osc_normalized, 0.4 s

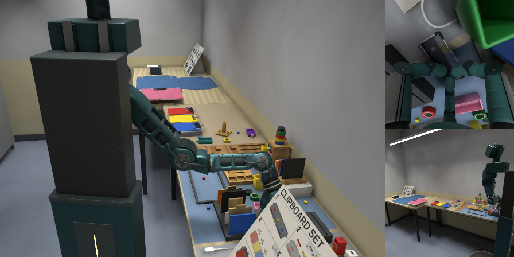R 53 -535 815, 0 0 -100, 71 70 0, 9, tips 0 -14 136, 10 6 136, -12 7 136. Base. Camera -838 -342 1569, 91 9 -40, 10 -99 1

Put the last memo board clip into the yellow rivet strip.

[-0.027, -0.131, 0.090, 0.000, 0.000, 0.000, 0.62, 0.000, -0.008, -0.009, 0.011, 0.009, -0.003, -0.012, 0.009, -0.003, 0.000, 0.000, 0.000]
